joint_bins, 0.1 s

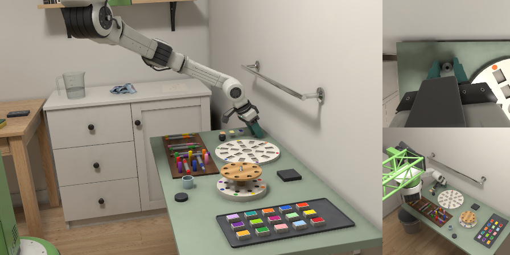R joints -57 68 108 51 -75 -35 -14, 937 259 778, 46 8 -88, 17 -98 0, 35. Torso joints 487. Base. Camera 402 -1223 1334, 16 93 -32, 98 -19 -5

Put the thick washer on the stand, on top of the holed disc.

128 128 128 128 128 128 127 0 128 128 128 128
